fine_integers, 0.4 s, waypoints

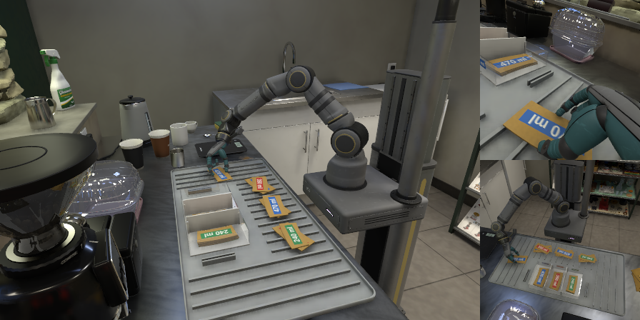R 486 -162 25, -11 47 -88, 97 22 0, 28, tips 13 12 104, 14 67 105, 5 37 56. Base. Camera 632 835 509, -20 -89 -40, -97 24 -3
48560,-16220,2466,-16921,-21188,-4315,2763,1329,1177,10446,1351,6707,10535,537,3693,5636,0,0,0

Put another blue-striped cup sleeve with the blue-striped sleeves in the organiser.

48521,-16176,3744,-16823,-21062,-4439,1275,1316,2065,10325,1372,5915,10436,537,3692,5436,0,-2,-2
